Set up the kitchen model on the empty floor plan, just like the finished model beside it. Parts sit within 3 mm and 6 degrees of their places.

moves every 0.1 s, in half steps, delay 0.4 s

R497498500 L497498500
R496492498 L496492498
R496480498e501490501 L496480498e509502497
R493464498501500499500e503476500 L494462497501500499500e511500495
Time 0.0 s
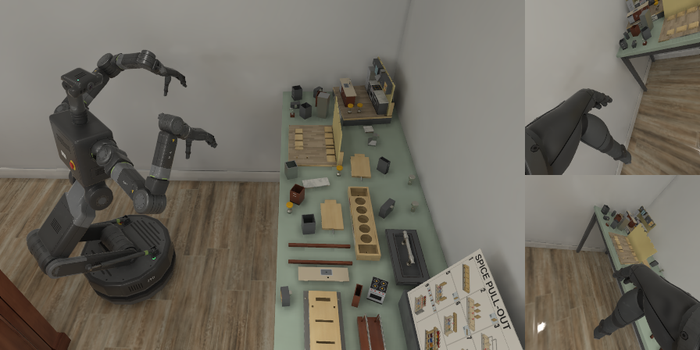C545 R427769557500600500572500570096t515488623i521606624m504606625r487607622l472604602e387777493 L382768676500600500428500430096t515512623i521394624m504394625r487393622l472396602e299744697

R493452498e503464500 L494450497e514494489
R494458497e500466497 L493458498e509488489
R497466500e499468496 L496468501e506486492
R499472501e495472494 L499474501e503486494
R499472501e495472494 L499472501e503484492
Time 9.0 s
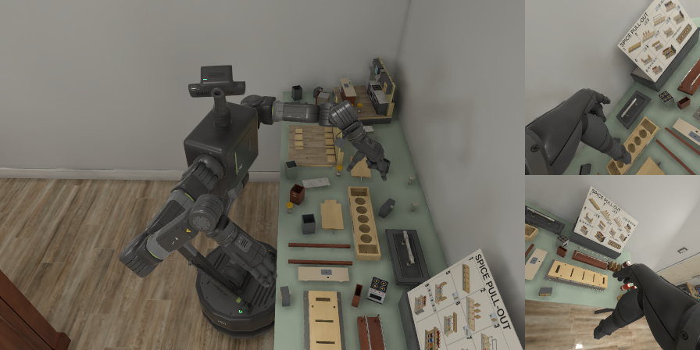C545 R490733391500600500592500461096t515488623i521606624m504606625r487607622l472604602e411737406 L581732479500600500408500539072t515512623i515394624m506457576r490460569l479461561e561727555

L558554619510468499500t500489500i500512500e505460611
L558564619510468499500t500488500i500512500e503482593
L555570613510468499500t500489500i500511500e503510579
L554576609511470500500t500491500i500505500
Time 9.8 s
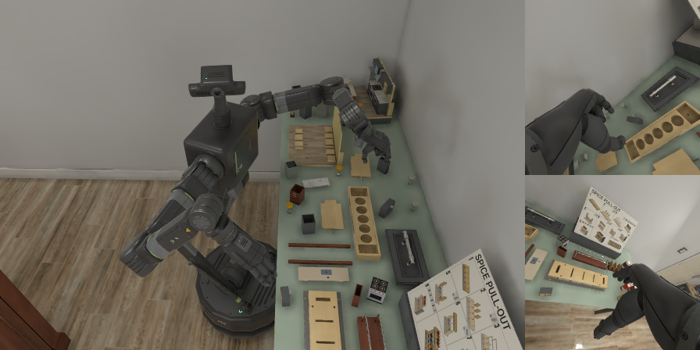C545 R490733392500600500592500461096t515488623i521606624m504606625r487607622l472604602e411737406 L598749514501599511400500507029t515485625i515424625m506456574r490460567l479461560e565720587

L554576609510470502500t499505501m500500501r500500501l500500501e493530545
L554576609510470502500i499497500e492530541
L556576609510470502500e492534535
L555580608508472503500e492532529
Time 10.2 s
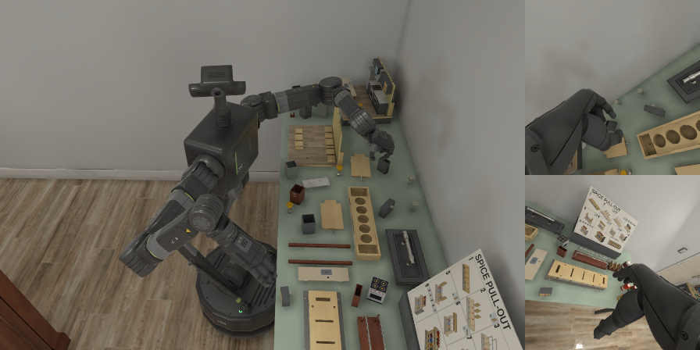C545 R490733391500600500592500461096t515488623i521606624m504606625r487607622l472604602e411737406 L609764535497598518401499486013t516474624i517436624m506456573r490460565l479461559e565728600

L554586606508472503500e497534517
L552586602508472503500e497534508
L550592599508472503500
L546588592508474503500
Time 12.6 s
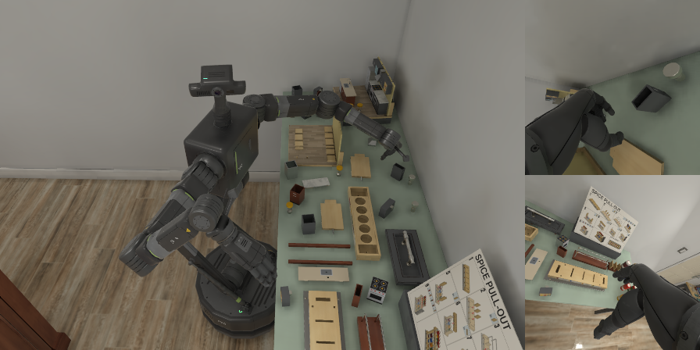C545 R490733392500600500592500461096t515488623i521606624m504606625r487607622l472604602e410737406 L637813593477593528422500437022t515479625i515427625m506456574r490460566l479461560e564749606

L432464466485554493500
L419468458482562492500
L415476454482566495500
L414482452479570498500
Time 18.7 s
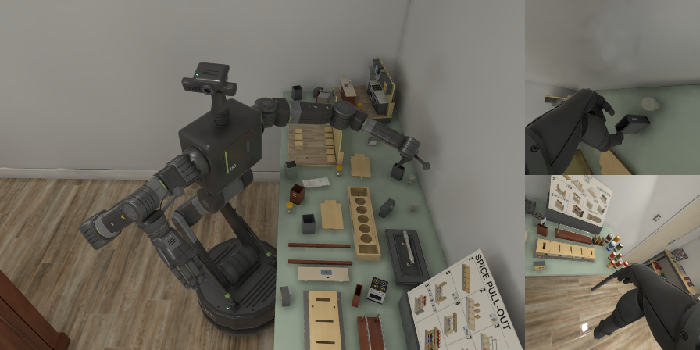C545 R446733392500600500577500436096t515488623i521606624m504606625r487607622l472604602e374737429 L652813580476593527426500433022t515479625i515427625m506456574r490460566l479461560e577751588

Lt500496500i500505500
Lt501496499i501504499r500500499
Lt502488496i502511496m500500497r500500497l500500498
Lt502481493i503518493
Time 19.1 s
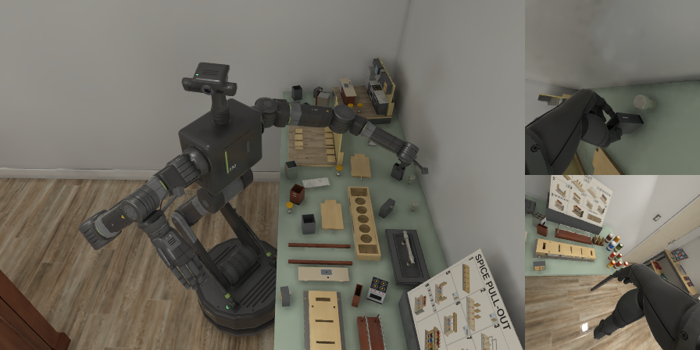C545 R446733392500600500577500436096t515488623i521606624m504606625r487607622l472604602e374737429 L652821580476593526427500432010t515470625i515435626m506456574r490460566l479461560e577754586

Lt502481493i503518493m500500497r500500497l501500497
Li503518494m500500497r500500497
Lm500500497r500500497l501499498
Lt501481494m500500497r500500497l500500498
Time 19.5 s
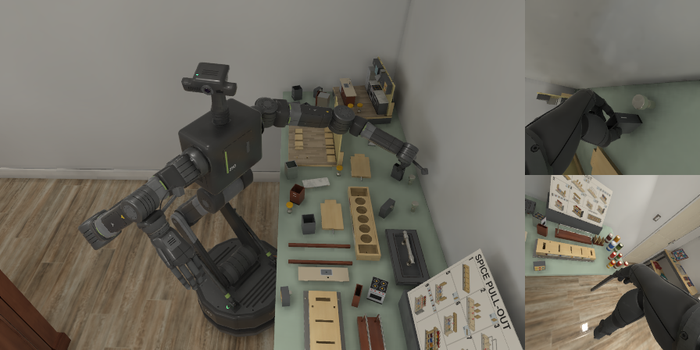C545 R446733392500600500577500436096t515488623i521606624m504606625r487607622l472604602e374737429 L652821580476594526427500431008t515469624i516437625m506456573r490460564l479461558e577755585

L500488500500502500500m500500497r500500497l500500498
L499468499500504500500e504478516
L490442487500514500500t502482494m500500497r500499497l500499498
L475420468499530501500
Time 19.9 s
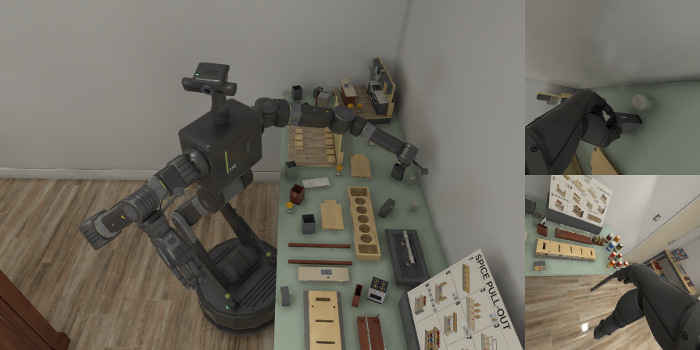C545 R446733392500600500577500436096t515488623i521606624m504606625r487607622l472604602e374737429 L652821580476594526427500431007t516469624i516437625m507456569r490460561l479460556e577755585

L462410451500544500500m500500497l500499498
L454406442500554500500
L451410436500560500500m500499498r499499499l500499499
L448412431499564501500
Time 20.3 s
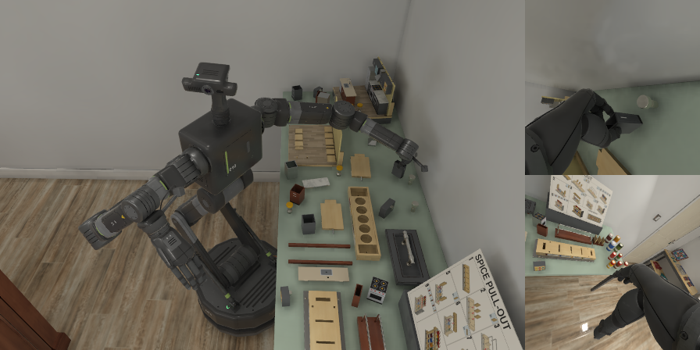C545 R446733392500600500577500436096t515488623i521606624m504606625r487607622l472604602e374737429 L651816579477593527425500434007t515469624i516437625m507456566r491460558l479460553e577751589

L448414428499566501500e488468539
L447414426499568501500r500498499e488468534
L445418428501568501500e489472527
L443422428500568500500
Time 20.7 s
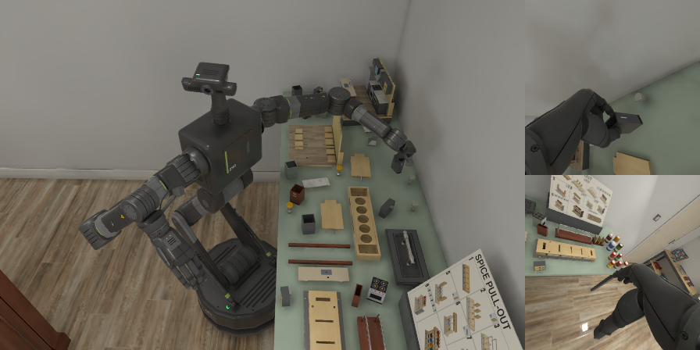C545 R446733392500600500577500436096t515488623i521606624m504606625r487607622l472604602e374737429 L642796567490594534405501469007t515469624i516437625m507456563r490459556l478458551e575744603

L447428429499568501500
L449438435499566501500
L454448439499560501500
L459464448500550500500
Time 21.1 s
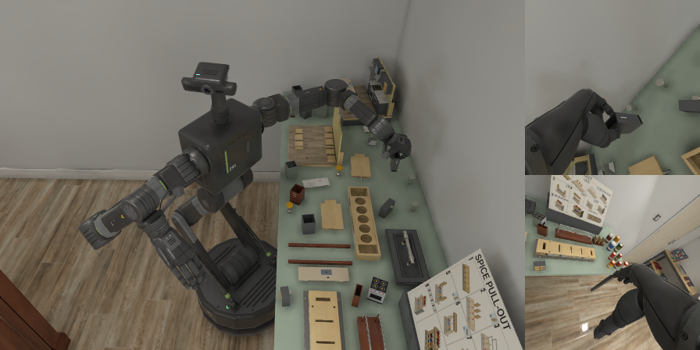C545 R446733392500600500577500436096t515488623i521606624m504606625r487607622l472604602e373737429 L633781554504593535400500509008t515469624i516437625m507455562r490457556l478458551e572738611

L470474460500540500500
L478482468499530501500
L488488481499518501500
L495496491499508501500t503482494
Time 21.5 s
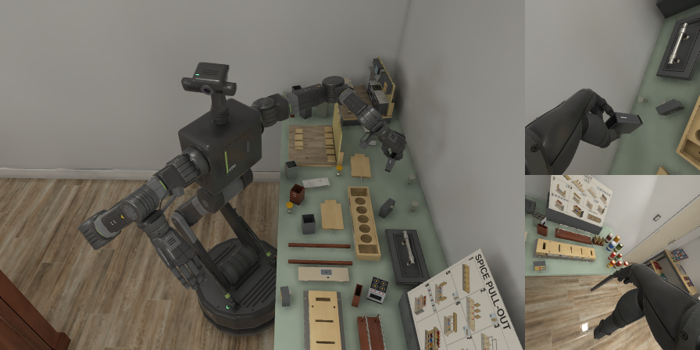C545 R445733392500600500577500436096t515488623i521606624m504606625r487607622l472604602e373737429 L623768539520593529417501555008t515469624i516437625m507455562r490457555l478458551e571735613

hold
hold
L501500501500500500500
B500500501
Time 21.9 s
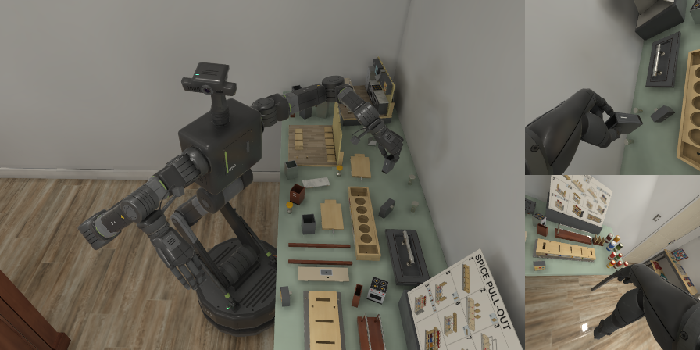C545 R445733392500600500577500436096t515488623i521606624m504606625r487607622l472604602e373737429 L619765534525593525428501570008t515469624i516437625m507455562r490457555l478458551e571735613

B498503507
B493509518
B487516531
B482522544
B478528555
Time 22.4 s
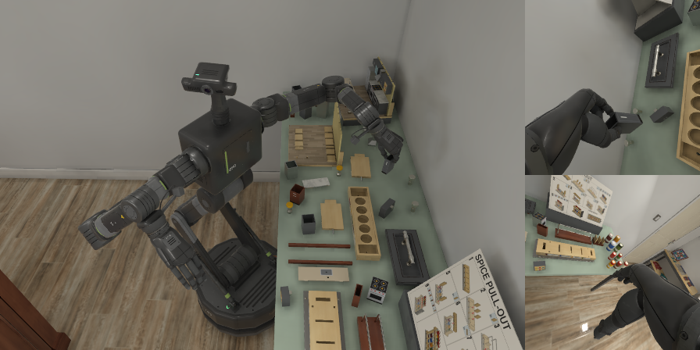C545 R446733392500600500577500436096t515488623i521606624m504606625r487607622l472604602e374737428 L619765534525594525429501570008t516469624i516437625m507455562r490457555l478458551e571735614

B474532564
B470535571
B468537576
B467538579
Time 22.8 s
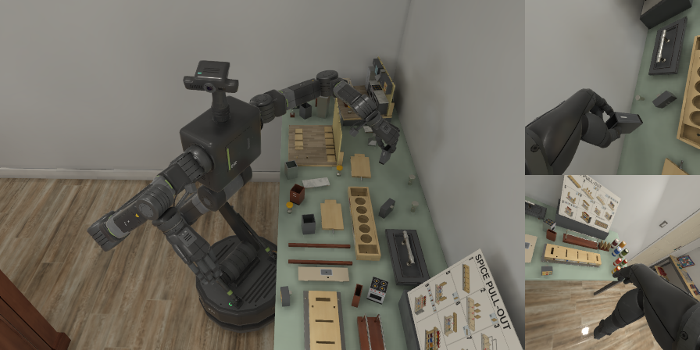C545 R458733398500600500582500442096t515488623i521606624m504606625r487607622l472604602e383737429 L619765553523593527423500564008t516469624i516437625m507455562r490457555l478458551e564735630

B467538580
B468537577
B470535572
B473532565
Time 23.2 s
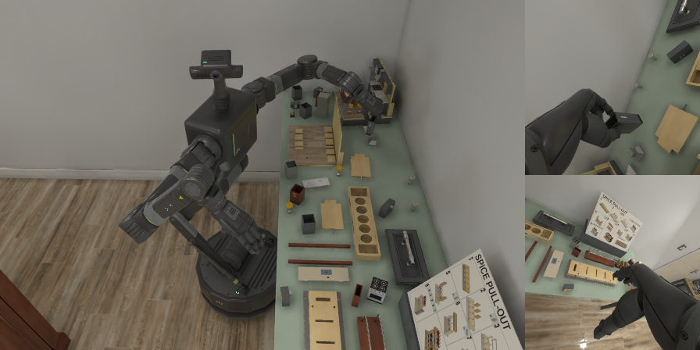C545 R481733417500600500590500457096t515488623i521606624m504606625r487607622l472604602e405737435 L613765597518594530413500550008t516469624i516437625m507455562r490457555l478458551e543735667

B477528556
B482523547
B487516534
L504498493501500501500 B492510521
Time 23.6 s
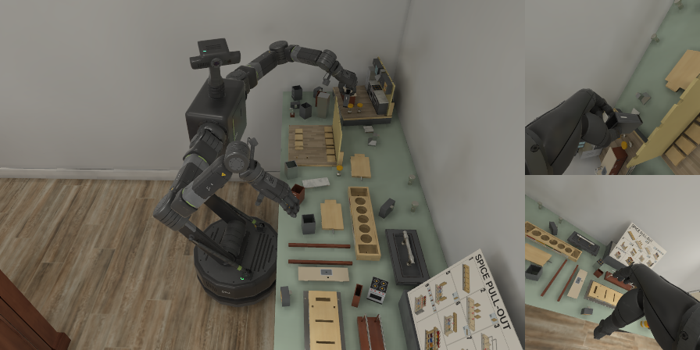C545 R509733450500600500598500481096t515488623i521606624m504606625r487607622l472604602e428737446 L592765658510594534404501526008t516469624i516437625m507455562r490457555l478458551e511735704

L504498493
hold
hold
hold
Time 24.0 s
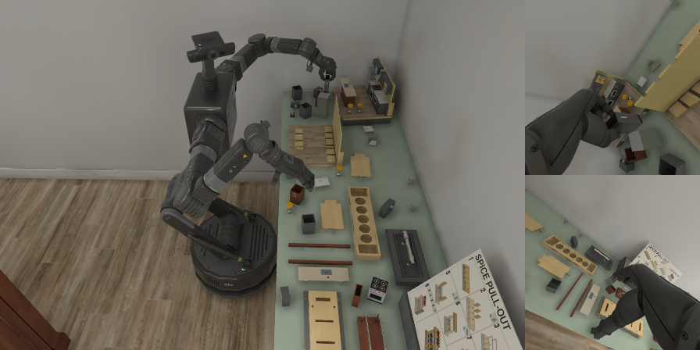C545 R520732471500600500600500495096t515488623i521606624m504606625r487607622l472604602e441737456 L573765688505594534401501513008t516469624i516437625m507455562r490457555l478458551e487735722

hold
hold
hold
hold
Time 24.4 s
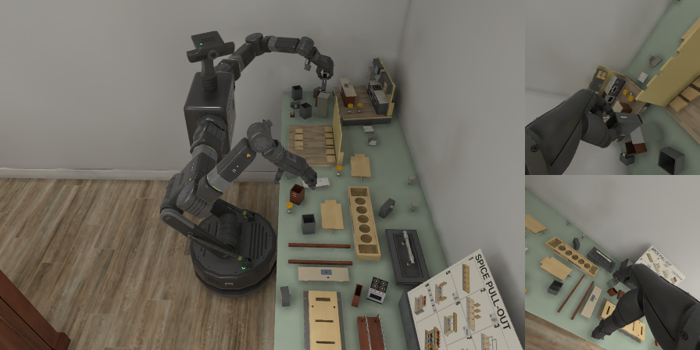C545 R522733472500600500600500496096t515488623i521606624m504606625r487607622l472604602e442737457 L571765690504594535401500511008t516469624i516437625m507455562r490457555l478458551e485735724

hold
L499502484500512500500
L497508467500526500500
L496516446500544500500
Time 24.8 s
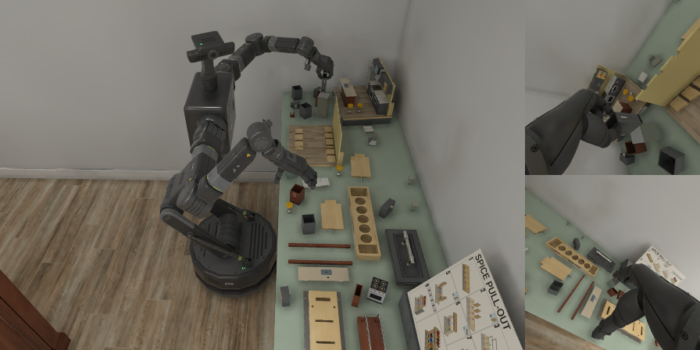C545 R521733472500600500600500496096t515488623i521606624m504606625r487607622l472604602e442737457 L571765690504594535401500511008t516469624i516437625m507455562r490457555l478458551e485735724

L495524433500554500500
L492536422500562500500
L492548416500568500500
L492556416497568500500
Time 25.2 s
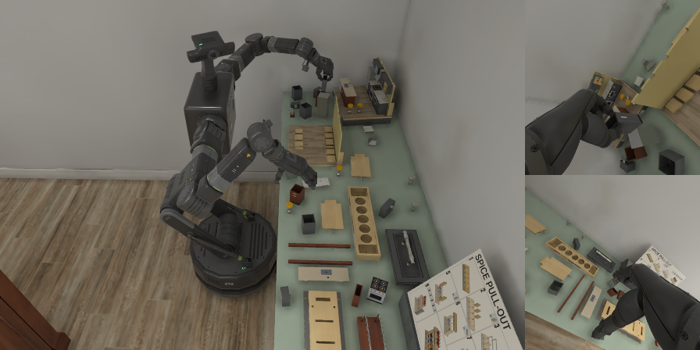C545 R522733472500600500600500496096t515488623i521606624m504606625r487607622l472604602e442737457 L571766686508593535403500523008t516469624i516437625m507455562r490457555l478458551e484735724

L495560416497568500500
L494562418499568501500e523516486
L495562416500570500500e530518482
L495568419499568499500e540520476
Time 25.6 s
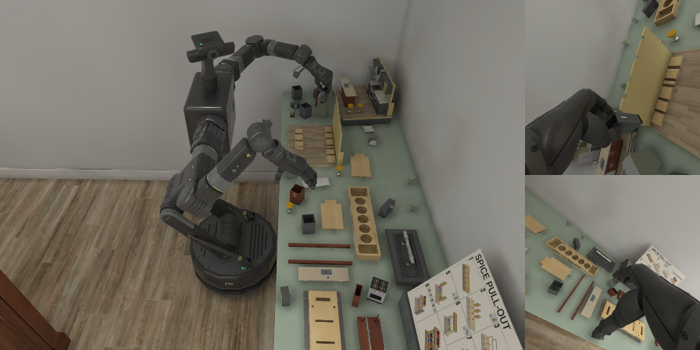C545 R521733472500600500600500496096t515488623i521606624m504606625r487607622l472604602e442737457 L570772672520593530418500557008t516469624i516437625m507455562r490457555l478458551e484737724

L495578419500566500500e546530470
L496578426500562500500
L498576433499558499500
L501578449500544500500
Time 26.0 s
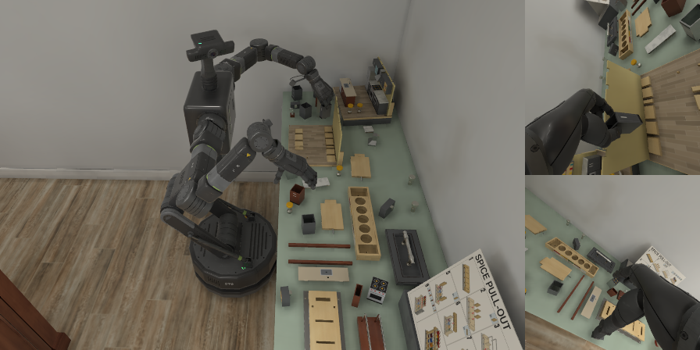C545 R522733472500600500600500496096t515488623i521606624m504606625r487607622l472604602e442736457 L569786653532594515458500591008t516469624i516437625m507455562r490457555l478458551e489741722

L510566463500530500500
L513546482500516500500
L513532493
L510516502499502499500
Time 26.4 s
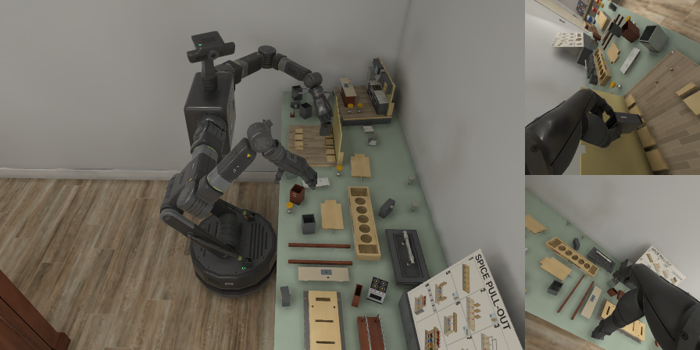C545 R522733472500600500600500496096t515488623i521606624m504606625r487607622l472604602e442737457 L569802638535594501497500600008t516469624i516437625m507455562r490457555l478458551e498748715

L504508502
hold
hold
hold
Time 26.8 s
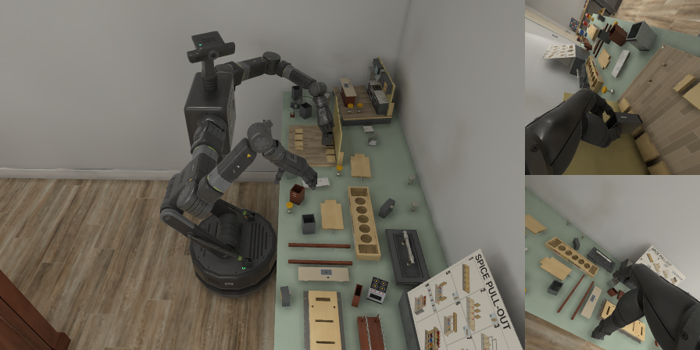C545 R522733472500600500600500496096t515488623i521606624m504606625r487607622l472604602e442737457 L571810634535594498507500600008t516469624i516437625m507455562r490457555l478458551e502754710

hold
hold
L501498504
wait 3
L510508505
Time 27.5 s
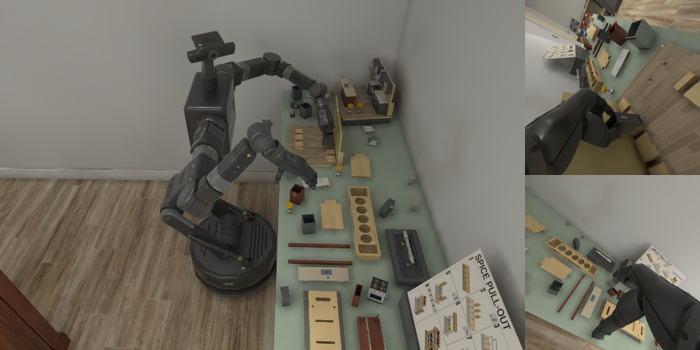C545 R522733472500600500600500496096t515488623i521606624m504606625r487607622l472604602e442737457 L572812634535594497508500600008t516469624i516437625m507455562r490457555l478458551e503755709

L518516508501500501500
L520522509
L514520506
L507522504t503482494i502519493
L503518503
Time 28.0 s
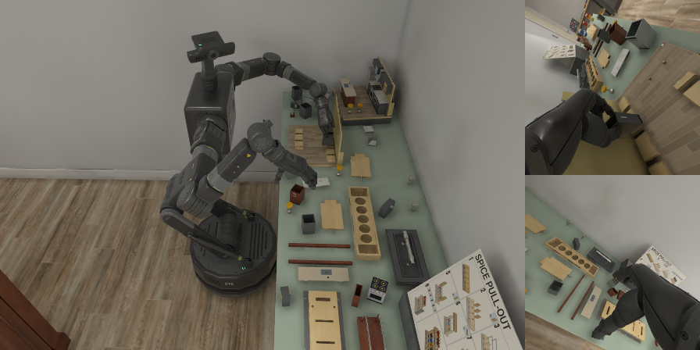C545 R522733472500600500600500496096t515488623i521606624m504606625r487607622l472604602e442737457 L572812634535594497508500600008t516469624i516437625m507455562r490457555l478458551e503755709

L500512503
hold
hold
hold
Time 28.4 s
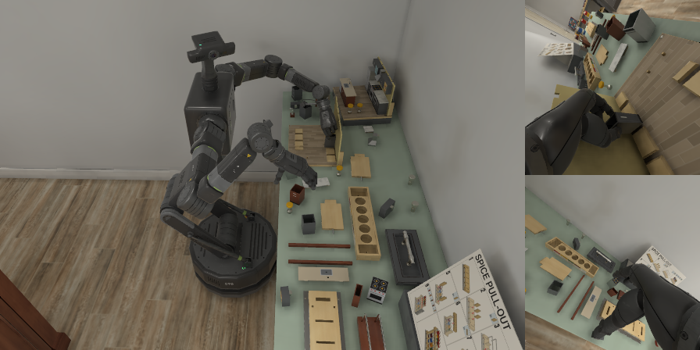C545 R522733472500600500600500496096t515488623i521606624m504606625r487607622l472604602e442737457 L576816635534594498508499600008t516469624i516437625m507455562r490457555l478458551e504757707

Lt501491497i502510497
L499496501t499500500i500501500
Lt500501500i500499500
L501496501t500501500i500498500
L501496501t500501500i500498500
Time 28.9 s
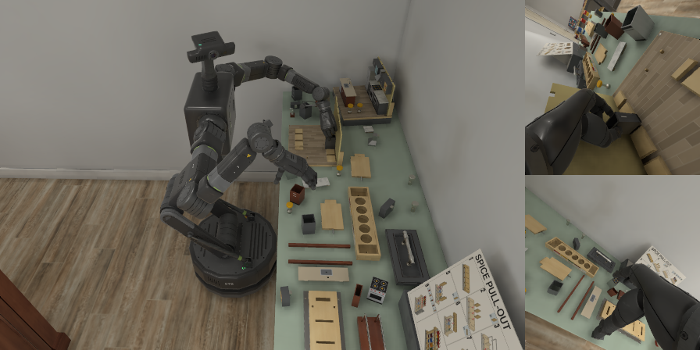C545 R522733472500600500600500496096t515488623i521606624m504606625r487607622l472604602e442737457 L576818635535594498508499600008t517469624i515437625m507455562r490457555l478458551e504758707

L501490501t500502500i500498500
L499474501t500505500i500496500m500501504r500502504l501502502
L499454501t499503500i500498500m500501506l501502504e501474507
L499426501500498500500t499508500i500493500m500501507l500501503
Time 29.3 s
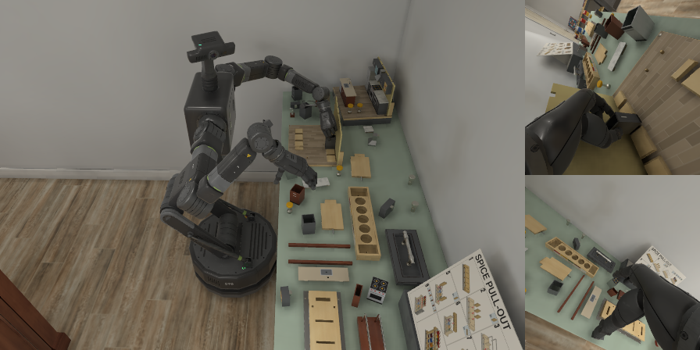C545 R522733472500600500600500496096t515488623i521606624m504606625r487607622l472604602e442737457 L576818635535594498508499600011t517471624i515434625m507455562r490457555l478458551e504758707

L496410496500494503500t499508500i500493500m500500506r500501505l500501505
L485418473500474506500i500494500m500500505
L472444447500454511500r500501505l501501504
L464468430497440514500m500500502r500500502
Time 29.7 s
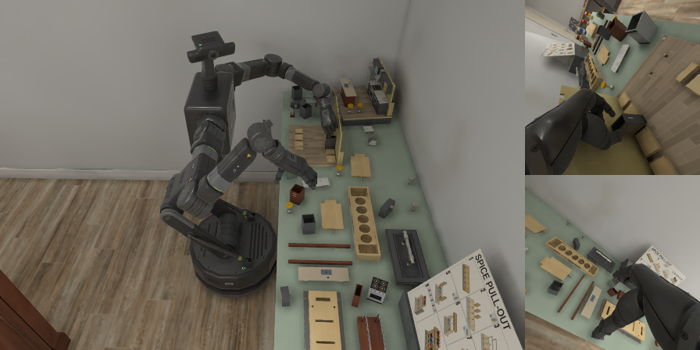C545 R522733472500600500600500496096t515488623i521606624m504606625r487607622l472604602e442737457 L576812635535594498508499600016t516475624i515431625m507456567r490459559l479460554e504756707

L462482425495436515500r500500502
L464488427494434514500
L468490428493432513500
L488490432491432511500e545496443
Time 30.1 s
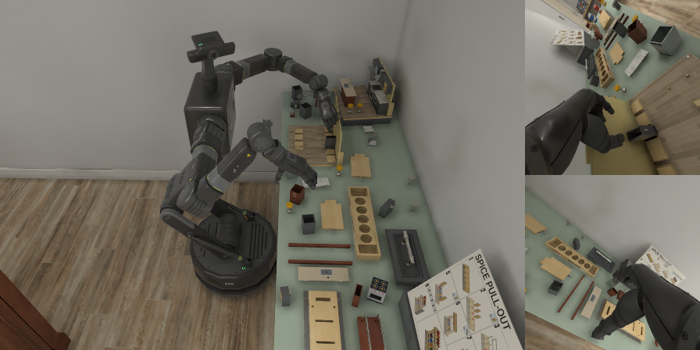C545 R522733472500600500600500496096t515488623i521606624m504606625r487607622l472604602e442737457 L572798629530595505487499599027t515482624i515424625m507457573r490460565l479461559e505748708

L509490434490432512500
L533490436488432511500
L547492436487432510500
L554496438487434507500
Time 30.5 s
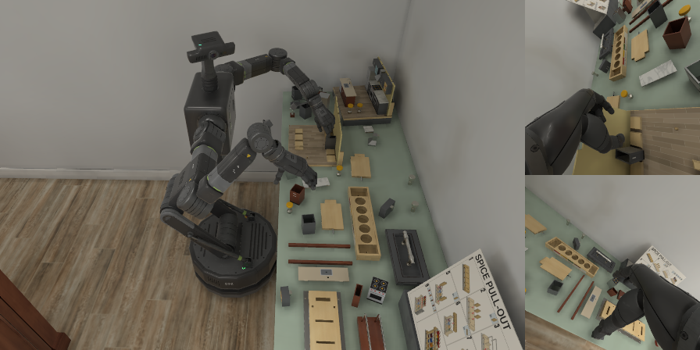C545 R522733472500600500600500496096t515488623i521606624m504606625r487607622l472604602e442737457 L565796616519598511450499587027t515483624i515424625m507457574r490460566l479461559e511745702

L557500438487434507500
L554514441487436504500
L550530445487438501500e523518402
L535558461490456501500e511530427
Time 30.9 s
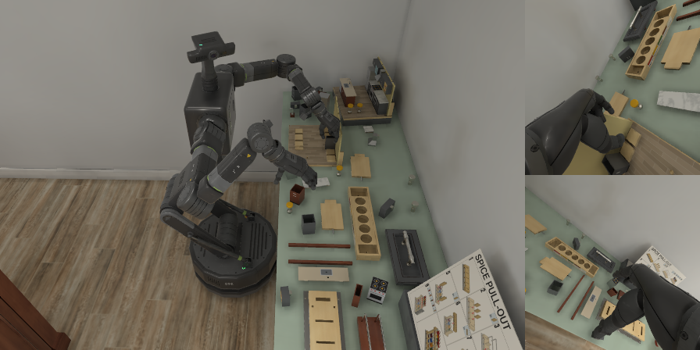C545 R522733472500600500600500496096t515488623i521606624m504606625r487607622l472604602e443737457 L571794601505599509414500551027t515483624i515424625m507457574r490460566l479461559e521746687

L518582481494478500500e500540459
L504590499
L500574503499498499500
L498556504
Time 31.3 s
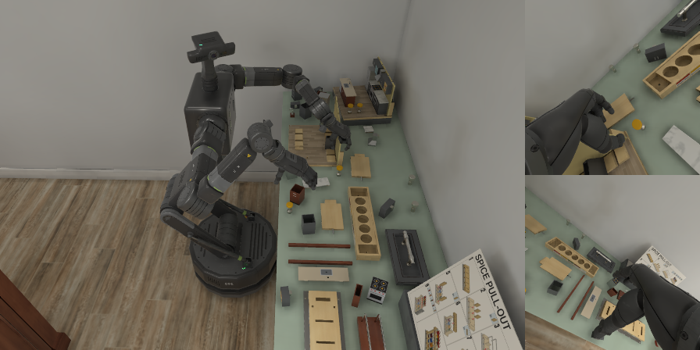C545 R522733472500600500600500496096t515488623i521606624m504606625r487607622l472604602e443737457 L582798589500600502401499510027t515483624i515424625m507457574r490460566l479461559e528749667

L497538500
L499520501
hold
hold
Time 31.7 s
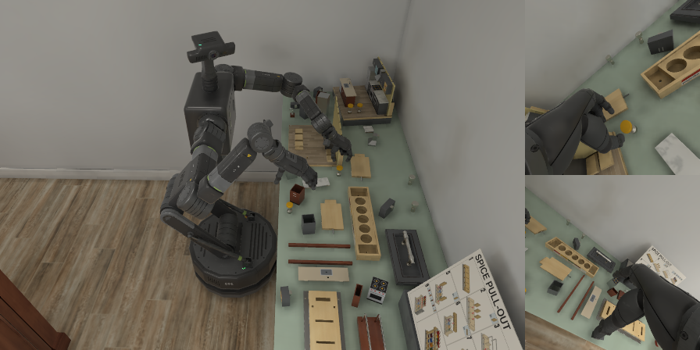C545 R522733472500600500600500496096t515488623i521606624m504606625r487607622l472604602e442737457 L583815587499600500400499504027t515483624i515424625m507457574r490460566l479461559e527757662

hold
L499510501
L497524500t500497500i500502500
L497530500t500492500i500508500
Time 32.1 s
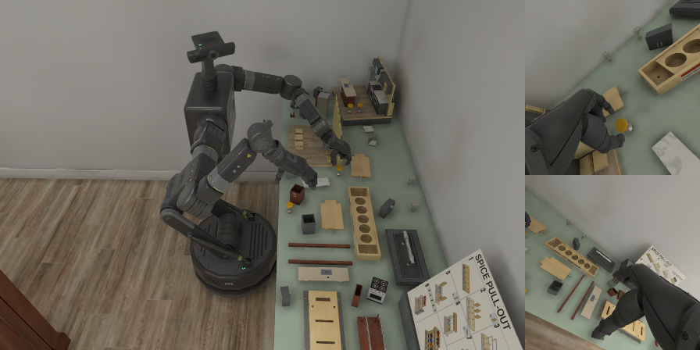C545 R522733472500600500600500496096t515488623i521606624m504606625r487607622l472604602e442737457 L583819587500600500400500505027t515483624i515424625m507457574r490460566l479461559e526760661

L500524500500500497500t500488500i500511500
L500514500t500496500i500503500
L499506501i500501500
Lt500497499i501505499
Lt500489497i501512497m500500498r500500498l500499498
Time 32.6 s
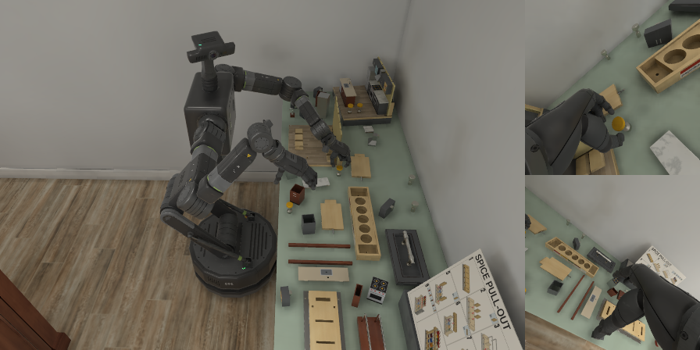C545 R522733472500600500600500496096t515488623i521606624m504606625r487607622l472604602e442737457 L583822587499600500400499505023t515480624i515427625m507457574r490460566l479461559e526762661

Lt501483495i502517495m500500497r500500497l501500497
Lt501484496m500500497r500500497l501500497
Lm500500497r500500497l501500497
Lm500500497r500500497
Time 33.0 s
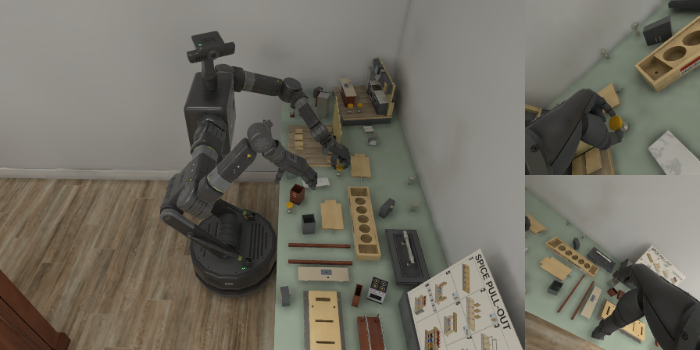C545 R522733472500600500600500496096t515488623i521606624m504606625r487607622l472604602e442737457 L583825587501600500400501505015t515475624i515432625m507456574r490460566l479461559e525764660

Lm500500497r500500497l500500498
L499484501m500500497r500500497l500500498
L499462501e508476503
L499430501m500500497r500499498l500499498e511460506
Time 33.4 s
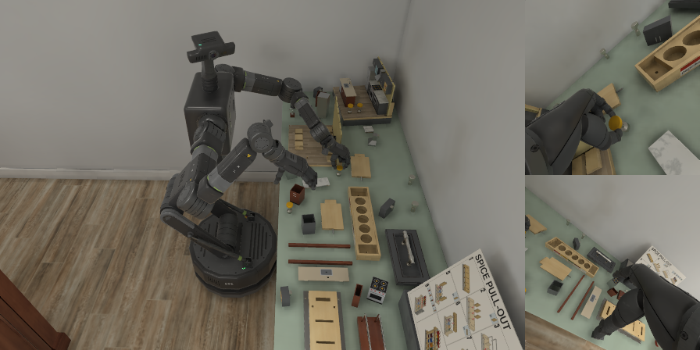C545 R522733472500600500600500496096t515488623i521606624m504606625r487607622l472604602e442737457 L583825587501600500400501505013t515473624i515434625m507456571r490460563l479461556e525764660

L500402503e513448507
L493386507500504500500e509444519
L480384514500512500500m500499498r499499499l500499499e506442533
L454410530501528501500
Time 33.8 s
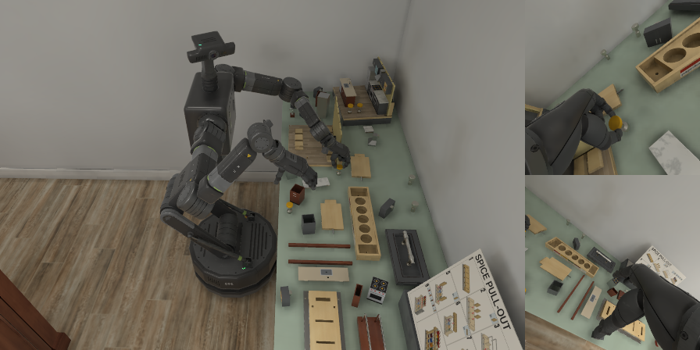C545 R522733472500600500600500496096t515488623i521606624m504606625r487607622l472604602e443737457 L583822587501600500400501505013t515473624i515434625m507456566r491460559l479461553e526762661

L424448550501546501500
L402492565500560500500r500499499l500499499
L393522568499564501500
L393538568499564501500e439510616
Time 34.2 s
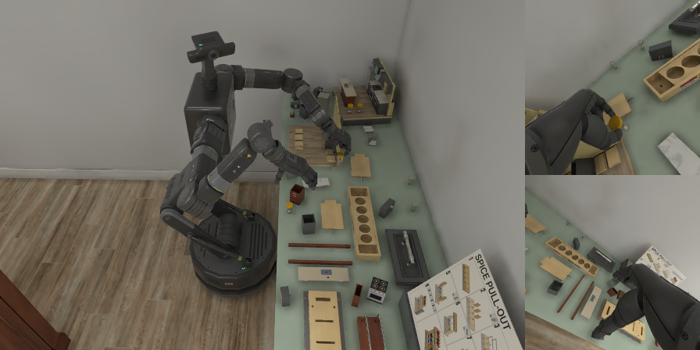C545 R522733472500600500600500496096t515488623i521606624m504606625r487607622l472604602e442737457 L581802588501600500400501508013t515473624i515434625m507456564r490459557l479460552e528751665

L394544565500564503500
L396544565500564500500
L399544562499564501500
L411546557499556501500
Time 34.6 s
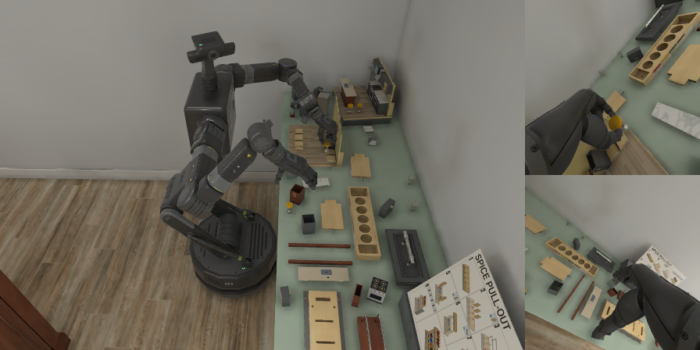C545 R522733472500600500600500496096t515488623i521606624m504606625r487607622l472604602e443737457 L564797598501600500409501542013t515473624i515434625m507455563r490458556l478458551e521750686

L429548545499544501500
L452550531500528503500
L478544515500514503500
L494532505
